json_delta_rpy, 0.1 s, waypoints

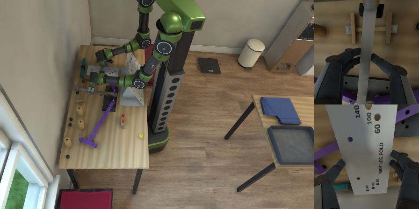R 362 -239 902, 1 2 -100, 29 96 2, 98, tips 0 -57 146, 12 59 147, -12 59 147. L 493 -61 880, 26 1 -97, -34 -93 -10, 15, tips 0 15 144, 12 -17 146, -12 -17 146. Base. Camera 579 1161 2446, -29 -51 -81, -94 31 15

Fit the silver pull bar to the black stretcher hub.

{"right": {"position": {"x": -0.2, "y": 0.3, "z": 1.4}, "rotation": {"roll": -0.3, "pitch": -0.1, "yaw": 0.5}, "grip": 0.66, "thumb": {"thumb_x": 0.0, "thumb_y": 39.5, "thumb_z": -3.9}, "index": {"index_x": 0.0, "index_y": -32.9, "index_z": -0.9}, "middle": {"middle_x": 0.0, "middle_y": -33.9, "middle_z": -1.0}}, "left": {"position": {"x": 7.1, "y": -5.9, "z": -6.1}, "rotation": {"roll": 0.0, "pitch": -0.3, "yaw": 1.0}, "grip": 0.01, "thumb": {"thumb_x": 0.0, "thumb_y": -28.5, "thumb_z": -15.5}, "index": {"index_x": 0.0, "index_y": 27.0, "index_z": -12.1}, "middle": {"middle_x": 0.0, "middle_y": 26.5, "middle_z": -12.5}}, "base": {"forward": 0.0, "left": 0.4, "turn_left": 0.0}}
